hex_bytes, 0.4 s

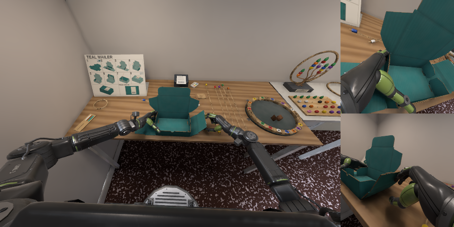R 209 560 387, -74 61 27, -23 -62 75, 44, tips 15 17 124, 24 77 125, 6 76 125, -10 40 66, -21 39 60. L -58 571 410, 87 49 -2, 3 -10 -99, 96, tips 25 36 108, 21 -128 109, 4 -126 112, -12 -127 109, -28 -117 93. Base. Head 2 50. Camera 1417, 0 77 64, 100 0 0

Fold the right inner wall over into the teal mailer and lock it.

86E86C8627A379E49489F800800800800800800800800800800800800800800800800800800800800800000800800800800800800800800800800800800800800800800800800800800
